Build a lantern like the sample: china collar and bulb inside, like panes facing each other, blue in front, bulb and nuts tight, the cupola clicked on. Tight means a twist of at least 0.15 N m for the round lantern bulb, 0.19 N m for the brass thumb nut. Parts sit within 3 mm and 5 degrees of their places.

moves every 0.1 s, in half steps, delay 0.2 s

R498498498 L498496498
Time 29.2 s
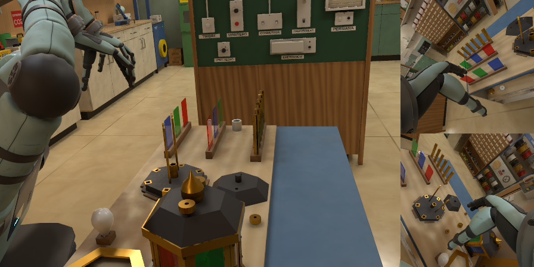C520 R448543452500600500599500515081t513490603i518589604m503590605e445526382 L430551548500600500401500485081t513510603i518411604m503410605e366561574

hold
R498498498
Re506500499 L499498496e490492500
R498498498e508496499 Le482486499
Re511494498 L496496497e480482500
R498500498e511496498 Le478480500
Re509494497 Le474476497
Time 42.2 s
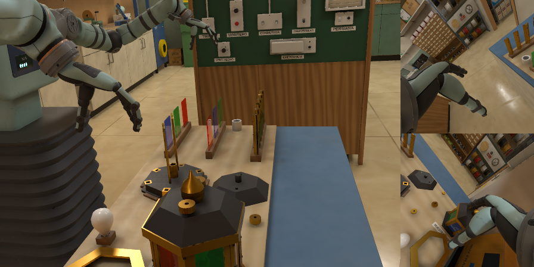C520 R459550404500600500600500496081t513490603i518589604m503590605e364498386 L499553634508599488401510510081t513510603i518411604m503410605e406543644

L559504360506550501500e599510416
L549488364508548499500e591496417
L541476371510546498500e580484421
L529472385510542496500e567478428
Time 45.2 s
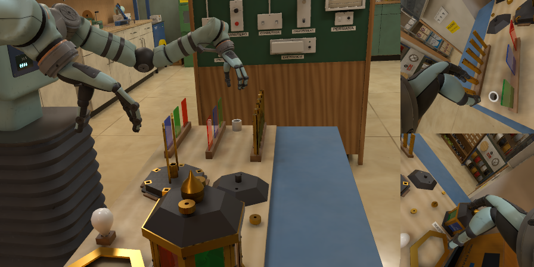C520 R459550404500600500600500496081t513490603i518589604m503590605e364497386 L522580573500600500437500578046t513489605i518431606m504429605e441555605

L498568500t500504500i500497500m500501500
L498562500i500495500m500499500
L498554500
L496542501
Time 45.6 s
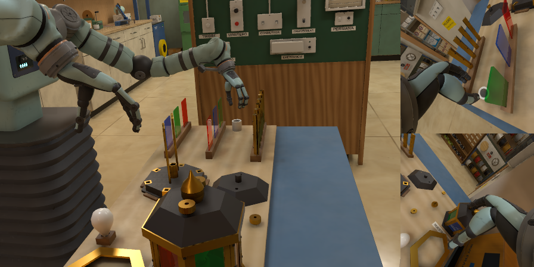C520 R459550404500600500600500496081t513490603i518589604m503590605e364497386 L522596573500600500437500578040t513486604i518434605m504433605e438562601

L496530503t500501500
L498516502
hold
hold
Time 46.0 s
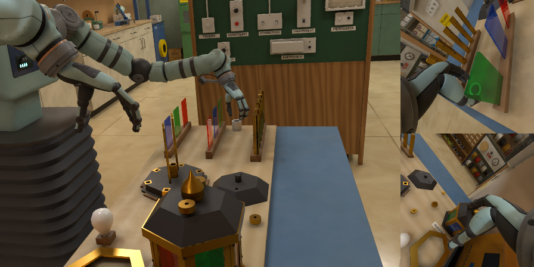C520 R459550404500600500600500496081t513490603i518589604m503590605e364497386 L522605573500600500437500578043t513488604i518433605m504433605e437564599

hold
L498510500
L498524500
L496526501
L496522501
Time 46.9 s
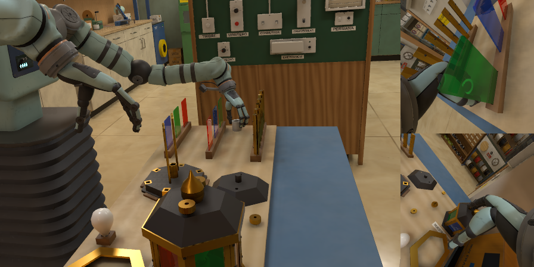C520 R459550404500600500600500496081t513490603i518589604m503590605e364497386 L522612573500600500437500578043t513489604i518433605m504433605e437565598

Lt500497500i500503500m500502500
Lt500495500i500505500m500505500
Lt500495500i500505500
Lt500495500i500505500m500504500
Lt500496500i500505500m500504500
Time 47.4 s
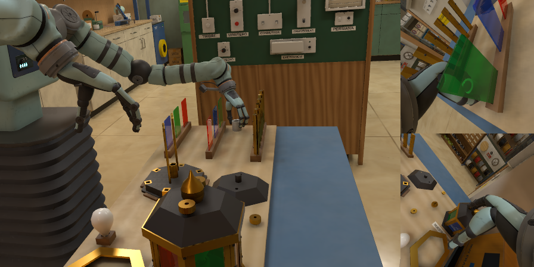C520 R459550404500600500600500496081t513490603i518589604m503590605e364497386 L522612573500600500437500578037t513486605i518436605m504436605e437565598

Lt500496500i500505500m500504500
Lt500496500i500505500m500504500
Lt500501500i500499500m500504500
Lt500496499i500503499m500501500
Lt500490498i500506498m500501499
Lt501486497i500508498m500502499
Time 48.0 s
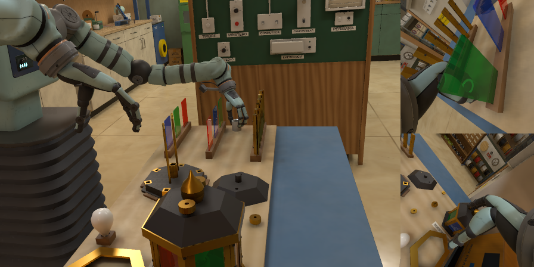C520 R459550404500600500600500496081t513490603i518589604m503590605e364497386 L522612573500600500437500578029t513483605i518441606m504441605e437565598

Lt501490498i500506499m500502499
Lt501490498i499507499m500503499
hold
Lt501490498
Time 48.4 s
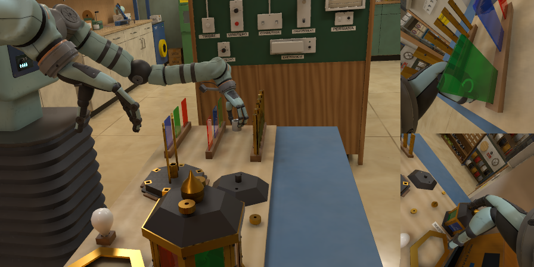C520 R459550404500600500600500496081t513490603i518589604m503590605e364497386 L522612573500600500437500578027t513481604i518442605m503441605e437565598

Lt501489498
Li500508498
L498494500
L498478500
L498460500t501488497
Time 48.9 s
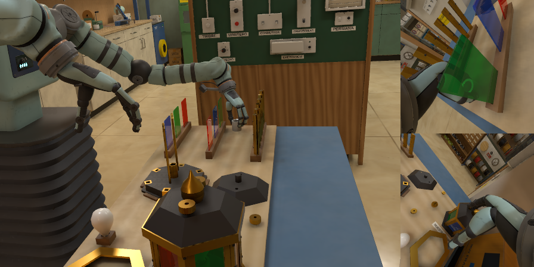C520 R459550404500600500600500496081t513490603i518589604m503590605e364497386 L522612573500600500437500578027t513481604i518442605m503441605e437565598

L498444502
L498432502m500504499
L496428501t501487497i499509498
L495428497
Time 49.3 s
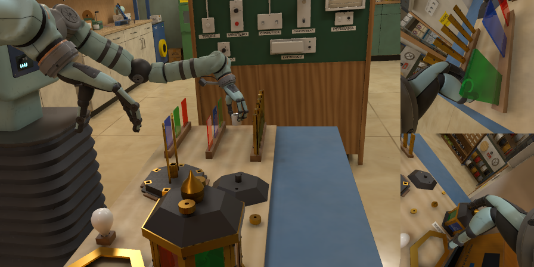C520 R459550404500600500600500496081t513490603i518589604m503590605e364497386 L522605573500600500437500578027t513481604i518442605m503441605e437564600

L488430480498494500500
L479432461500488500500
L467440441500482500500
L461448428498478500500e493516485
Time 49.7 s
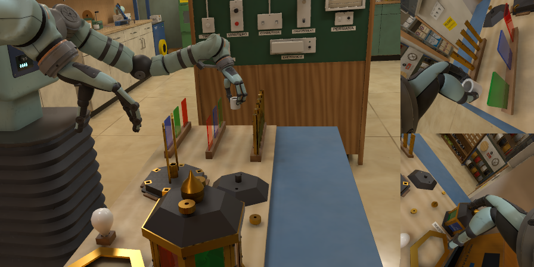C520 R459550404500600500600500496081t513490603i518589604m503590605e364497386 L521590572500600500436500577026t513480604i517442605m503441605e438562603

L458452422498476500500e496516476
L458454420500474500500
L455458418500474500500
L456460420498474500500
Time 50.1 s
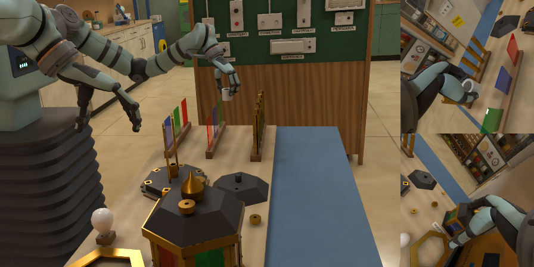C520 R459550404500600500600500496081t513490603i518589604m503590605e364497386 L513578557501600500424501565026t513480604i517442605m503441605e436564601

L457462418498474502500
L457462418498474502500e518498440
L455462418498474500500e514498431
L455464416500474500500e513496425
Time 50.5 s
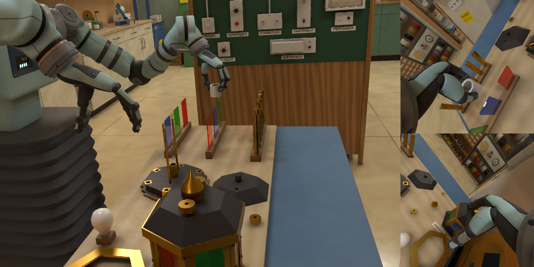C520 R459550404500600500600500496081t513490603i518589604m503590605e364497386 L504570538501600500413500549026t513480604i517442605m503441605e439565593

L455466416500474500500
L455470416500474500500
L455472416500474500500e513476425
L453474417498472500500e522460439
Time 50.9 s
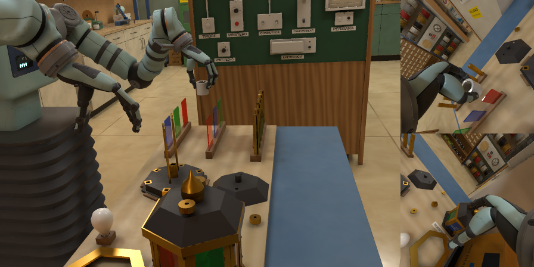C520 R459550404500600500600500496081t513490603i518589604m503590605e364497386 L495562520501600500405501530026t513480604i517442605m503441605e441564577

L453476417498472500500e524452441
L455482414498472500500e522446437
L455488414498472500500e520438438
L453498419498474500500e518432442
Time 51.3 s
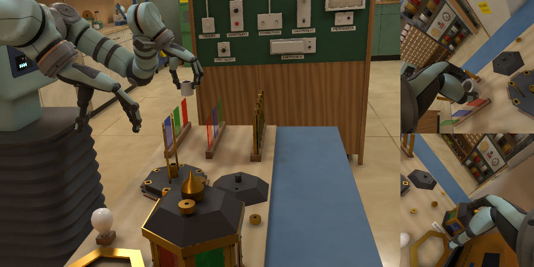C520 R459550404500600500600500496081t513490603i518589604m503590605e364497386 L485557501501600500401501510026t513480604i517442605m503441605e445557561

L459520430498476500500e510442452
L468538447498480500500e502462463
L479544471498488500500e501482482
L491544493e504496501
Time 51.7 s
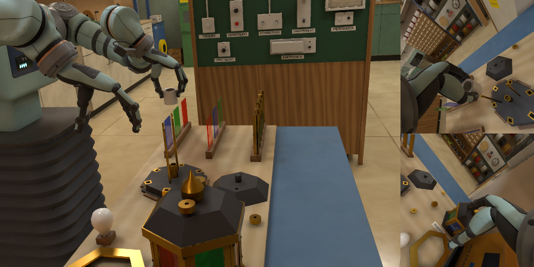C520 R459550404500600500600500496081t513490603i518589604m503590605e364497386 L476559482501600501400501490026t513480604i517442605m503441605e448544549

L498542502e506498511
L499540504e506494511
L498538502e506496509
L498538502e501506506
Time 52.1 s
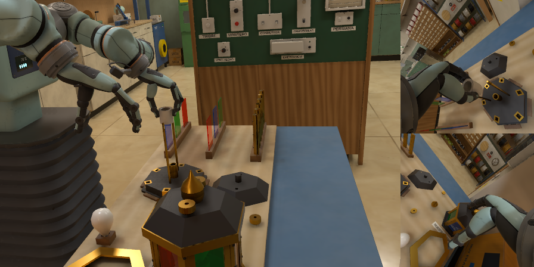C520 R459550404500600500600500496081t513490603i518589604m503590605e364497386 L474570478501600501401501485026t513480604i517442605m503441605e449542548

L498540502e494516503
L498540502e492518501
L496540503
L497538505
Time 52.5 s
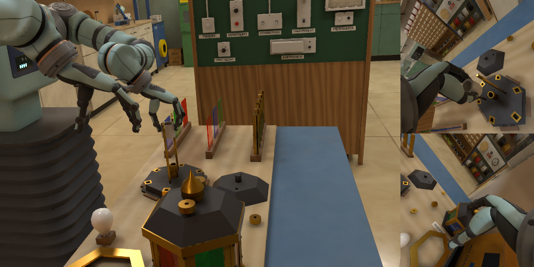C520 R459550404500600501600500496081t513490603i518589604m503590605e364497386 L474579478501600500401501485026t513480604i517442605m503441605e449543549

L499538504
L498538502
L498536502
L498530502
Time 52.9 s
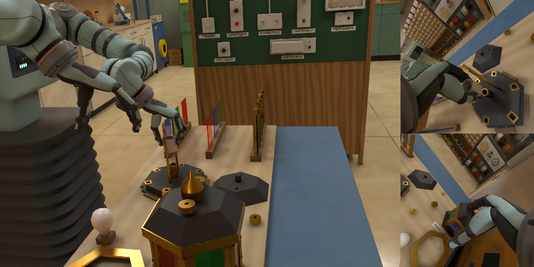C520 R459550404500600501600500496081t513490603i518589604m503590605e364497386 L474589478501600500401501485026t513480604i517442605m503441605e448547550

L498516502
L498504502
hold
hold
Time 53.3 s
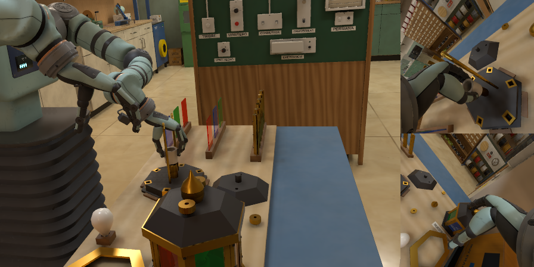C520 R459550404500600501600500496081t513490603i518589604m503590605e364497386 L474595478501600500401501485026t513480604i517442605m503441605e446549550

hold
L500498500
L500502500
L500504500
L498506502
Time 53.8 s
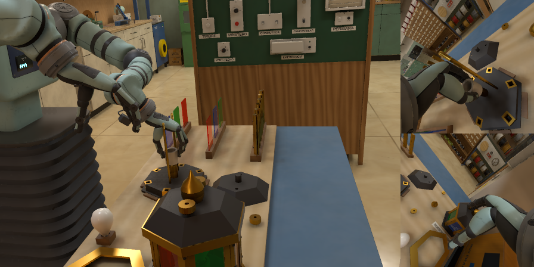C520 R459550404500600501600500496081t513490603i518589604m503590605e364497386 L474596478501600500401501485026t513480604i517442605m503441605e446549550

L498506502
L498506502
L498506502
L498508502
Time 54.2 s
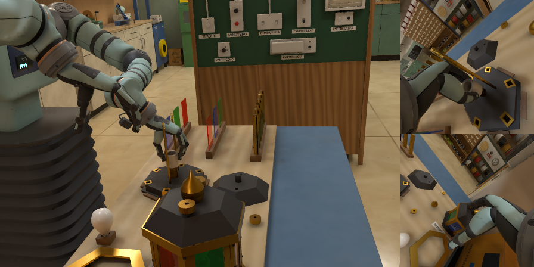C520 R459550404500600501600500496081t513490603i518589604m503590605e364497386 L474598477501600500401501485026t513480604i517442605m503441605e446550549

L498508502
L498506502
L499506504
L499506504
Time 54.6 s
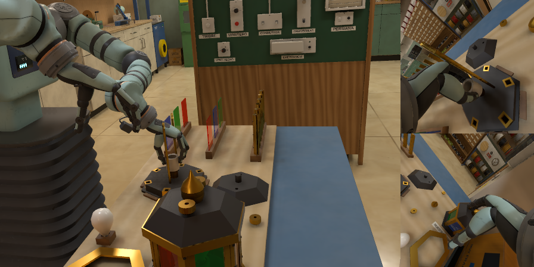C520 R459550404500600501600500496081t513490603i518589604m503590605e364497386 L474600477501600500401501485026t513480604i517442605m503441605e445551549

L498506502
L496506503
L496506503
L498506502
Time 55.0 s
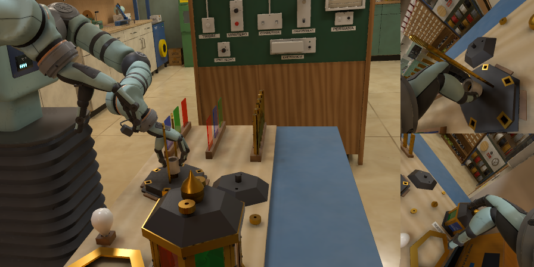C520 R459550404500600501600500496081t513490603i518589604m503590605e364497386 L474603477501600500401501485026t513480604i517442605m503441605e445551549

L498506502
L498506502
L498506502
L498506502
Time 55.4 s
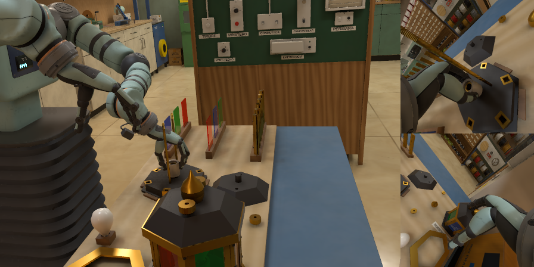C520 R459550404500600501600500496081t513490603i518589604m503590605e364497386 L474605477501600500401501485026t513480604i517442605m503441605e444552549

hold
hold
L498498502
Ri499500500m500494500
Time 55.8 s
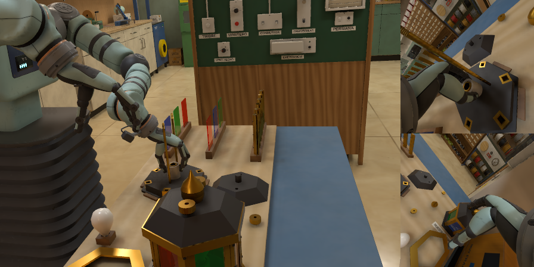C520 R459550404500600501600500496081t513490603i518589604m503590605e364497386 L474606477501600500401501485026t513480604i517442605m503441605e444553549

Ri498500500m500472495
Ri496500500m501453477
Ri496500500m502457464
Rm503477467
hold
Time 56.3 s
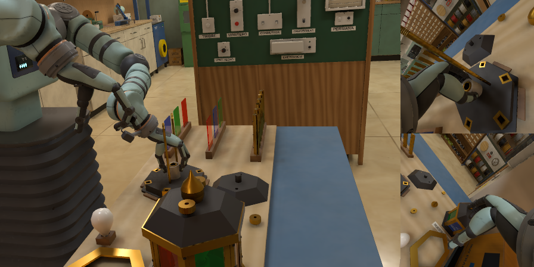C520 R459550404500600501600500496068t513490603i515589604m502550592e364497386 L474606477501600500401501485026t513480604i517442605m503441605e444553549

Rm500498493
Rm500499495
R497500505t500502501i500497501 Lt501490498i500508498m500503499
R492514510500498500500t500508501i500492501 Lt500497500i500503500m500501500
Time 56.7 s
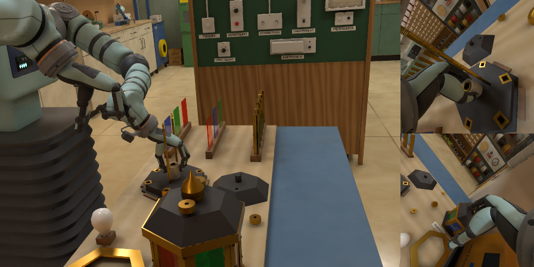C520 R459550404500600501600500496060t513489603i513588604m505537566e364497386 L474606477501600500401501485026t513480604i517442605m503441605e444553549

R485532517500494500500t500512501i500488501 L498494502t500501500i500499500m500499500
R476548524500492500500t500512501 L498474502t500501500i500499500m500498500
R470560527500492500500 L498450502t500501500i500498500m500498500e513480502
R469568530500490500500t500504500i500499500m500500499 L498436502t500502500i500498500m500497500e514472502
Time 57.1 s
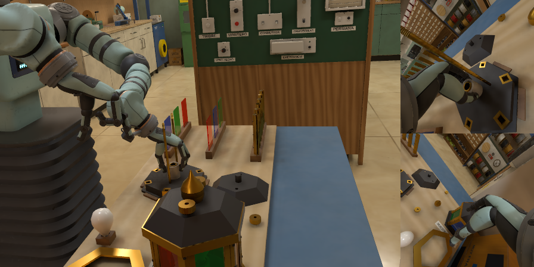C520 R457555406500600501600500499047t513497604i513577607m505536562e363498386 L474605477501600500401501485029t512482605i517441606m503440605e444553549

R467572532500490500500t500492498i500501499m500501500 L499428504t500505500i500493500m500495500
R469574534500490500500t500497499i500500499 L499422518500506500500t500505500m500495500
R469578532500490500500t500500499 L500420536500512502500
R471576529500492500500 L505426562500520502500
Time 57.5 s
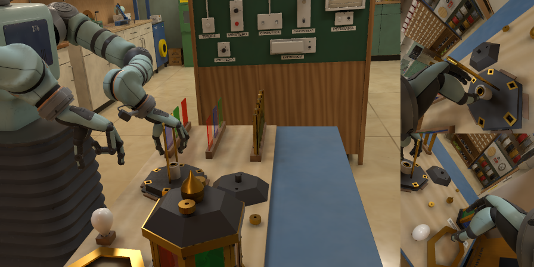C520 R450571412500600500600500506043t513500605i513575606m505537562e362500386 L474591478501600500401501486037t512485605i518436606m503436605e447548550

R473574529500492500500i500497500 L508434582500528500500
R476570526500492500500t500502500i499500500 L508440596500532500500
R481566520500494500500m500499500 L507446600502532502500
R488556512 L505452601502532502500
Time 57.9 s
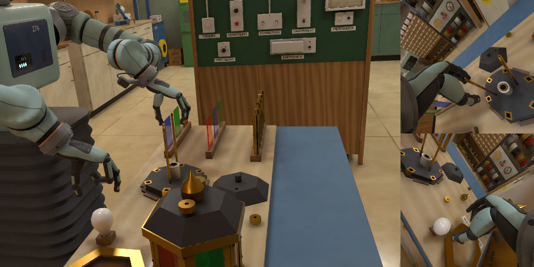C520 R444589418500600501599500513041t513502604i513573605m505537562e364508385 L476576492501600499400501503042t512488605i518433606m503434605e453545565

R493546505 L507456600502534502500
R496536503 L508458602500534502500
R498528502 L508460604500534502500
R498514502 L508460606500536500500
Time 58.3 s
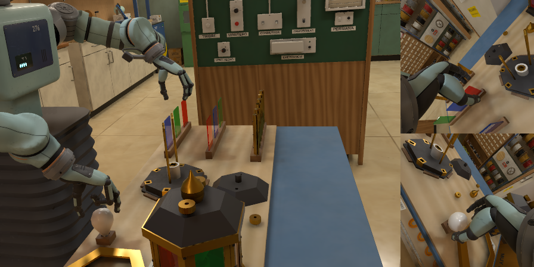C520 R442601420500600501599500515040t513504605i512574605m505536562e365516384 L477566514500600499404501528042t512488605i518433606m503434605e453541590

L508462606500536500500
L508462606500536502500
L508464604502536502500e440478588
L508466602500534500500e438480576
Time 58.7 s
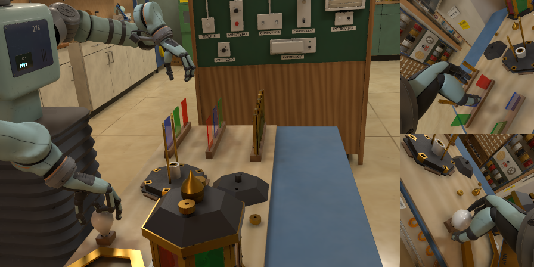C520 R442604420500600501599500515039t513504605i512574605m505536562e366519384 L479558536500600499415501553042t512488605i517433606m503434605e445537616

L508468594500532500500e442480563
L507474576500524500500
L503482552500516500500
L501492528500510500500
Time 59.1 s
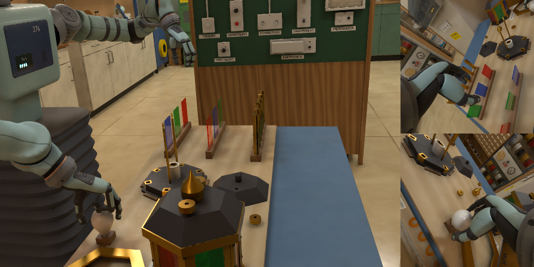C520 R442604420500600501599500515039t513504605i512574605m505536562e366520384 L481551557500600499431501572042t512488605i517433606m503434605e431532633

R498498500
hold
hold
R499498504t500502500i501496500 L498496500
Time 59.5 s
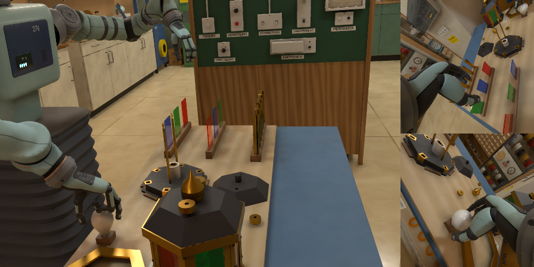C520 R442604420500600501599500515039t513504605i512574605m505536562e366520384 L482550562500600499435501576042t512488605i517433606m503434605e427530637

R499498506498498500500t500504500i501494500
Ri500494500
Rt500504500i500494500
Rt500504500i500495500
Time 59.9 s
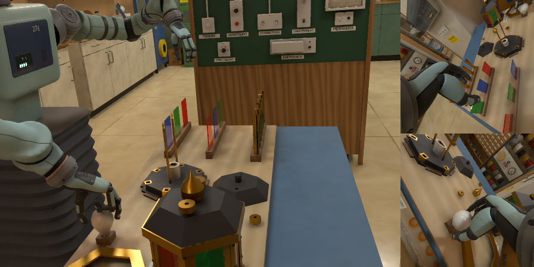C520 R442604421500600500599500516035t513506605i513570605m505536562e367520384 L482550562500600499435501576042t512488605i517433606m503434605e427530637

Rt500504500i500495500
Rt500504500i500495500
Rt500501500i500499500
Rt500505500i500495500m500500499
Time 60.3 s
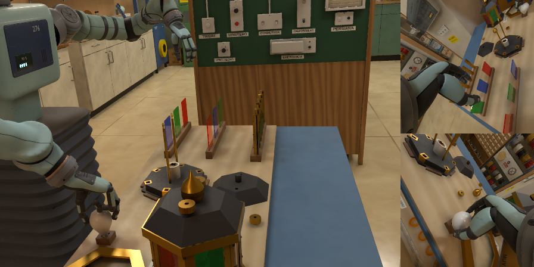C520 R442604421500600500599500516029t513509605i513565605m505536562e367520384 L482550562500600499435501576042t512488605i517433606m503434605e427530637

Rt500507499i501494499m500500497
Rt500508499i501493499
Ri501492499m500500497
Rm500500497
hold
R498494500m500500497
R498482500
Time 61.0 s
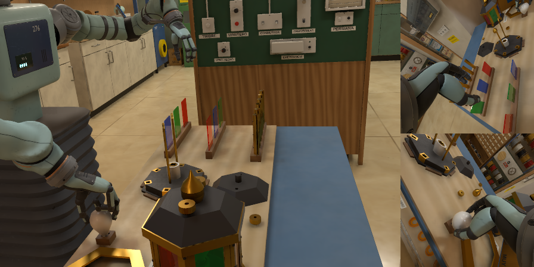C520 R442604421500600500599500516027t513511604i513564605m505536558e367520384 L482550562500600499435501576042t512488605i517433606m503434605e427530637

R498466502
R501454508500502500500m500501498
R507444515500504500500
R516430532500508500500
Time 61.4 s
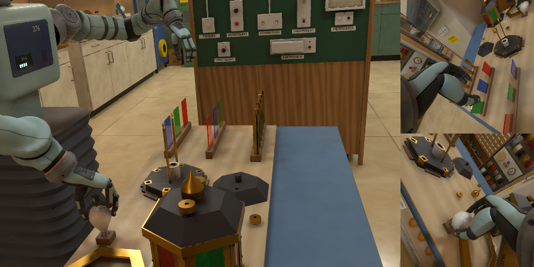C520 R442601421500600500599500516027t513511604i513564605m505536556e366517384 L482550562500600499435501576042t512488605i517433606m503434605e427530637

R525422549500512500500
R531420560500514500500
R533424563500516500500
R534428567500518500500
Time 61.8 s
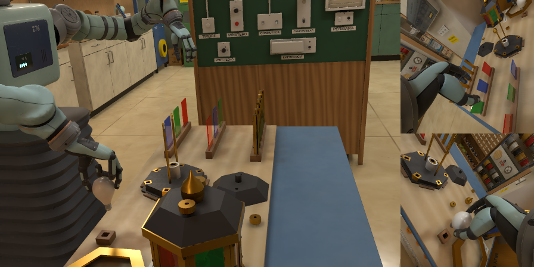C520 R446587427500600500600500510028t513511604i513564605m505537554e368513385 L482550562500600499435501576042t512488605i517433606m503434605e427530637

R536430569500518500500
R537432573500518500500
R537434573500518500500
R539438574500520500500
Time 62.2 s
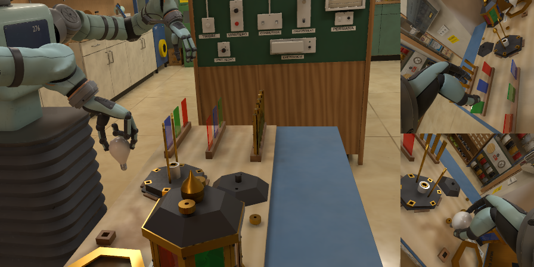C520 R454571441500600500600500496028t513511604i513564605m505537554e382514387 L482550562500600499435501576042t512488605i517433606m503434605e427530637

R540440576500520500500
R540446580500520500500
R543454582500520498500e593458579
R543476582500522498500e584450587
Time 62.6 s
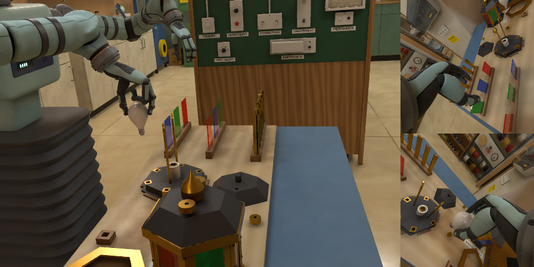C520 R463558458499600500598501482028t513511604i513564605m505537554e403512397 L482550562500600499435501576042t512488605i517433606m503434605e427530637

R539498574500520498500e570454587
R523524549500512500500e542476558
R507542519e521502529
R500548500502502498500e508506509
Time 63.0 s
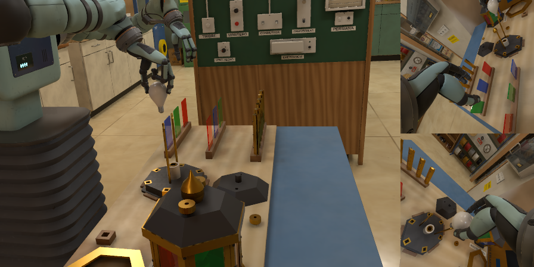C520 R473553476500600499594500466028t513511604i513564605m505537554e421502415 L482550562500600499435501576042t512488605i517433606m503434605e427530637

R497546494e505504507
R495542497e505508505
R496544499e507516507
R498542500e508512509
